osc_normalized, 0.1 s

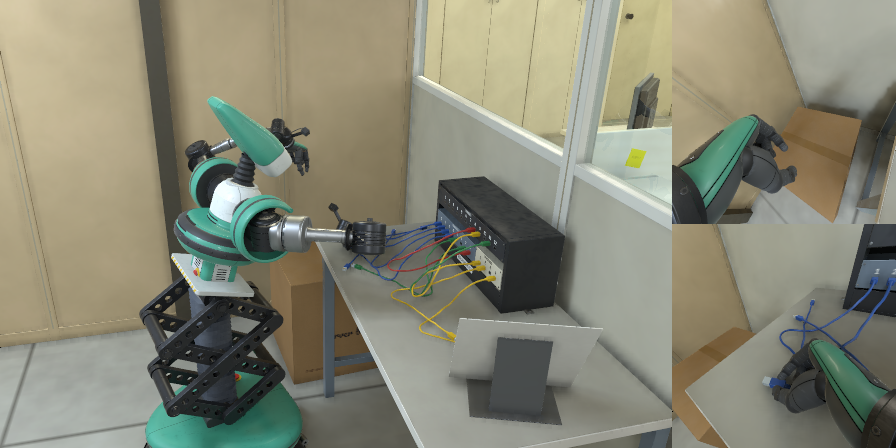R 512 31 774, 1 66 -75, 100 3 4, 2, tips 16 33 124, 16 56 125, 7 44 71, -10 40 63, -21 39 57. L 490 345 962, 14 -17 -98, -76 -65 0, 14, tips 15 -27 124, 15 -68 126, 6 -43 74, -10 -40 66, -21 -39 59. Base. Camera -521 -1749 1776, 44 80 -41, 88 -48 0

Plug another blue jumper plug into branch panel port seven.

[0.000, 0.000, 0.000, 0.000, 0.000, 0.000, 1.00, -0.001, 0.007, -0.004, 0.003, -0.012, -0.011, 0.000, 0.000, 0.000, 0.000, 0.000, 0.000, 0.000, 0.000, 0.000, 0.000, 0.000, 0.000, 0.000, 0.000, 0.000, 0.71, 0.000, 0.000, 0.000, 0.000, 0.000, 0.000, 0.000, 0.000, 0.000, 0.000, 0.000, 0.000, 0.000, 0.000, 0.000, 0.000, 0.000, 0.000]
